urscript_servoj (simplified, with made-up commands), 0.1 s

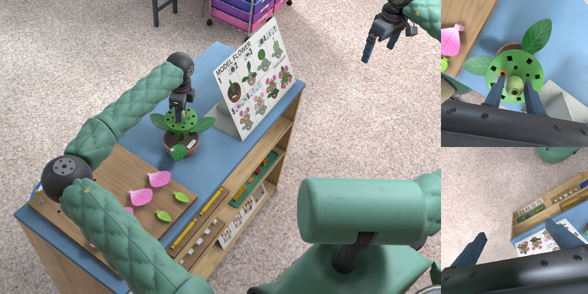R joints 37 102 -12 112 -70 110 -160, 494 -651 429, 0 0 -100, 0 100 0, 110. L joints 95 14 -93 84 95 -88 -68, 816 -128 177, 0 0 -100, 66 -75 0, 36. Torso joints 616. Camera -77 450 1293, 48 -42 -77, -60 -80 5
right: servoj([0.6498, 1.7856, -0.2059, 1.9545, -1.2278, 1.9121, -2.7890])
right: rq_move(0)
left: servoj([1.6572, 0.2388, -1.6217, 1.4656, 1.6542, -1.5445, -1.1915])
left: rq_move(171)
set_torso([0.616])

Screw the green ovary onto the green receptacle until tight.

right: servoj([0.6489, 1.7856, -0.2039, 1.9543, -1.2275, 1.9129, -2.7888])
left: servoj([1.6704, 0.2368, -1.6374, 1.4622, 1.6700, -1.5337, -0.7237])
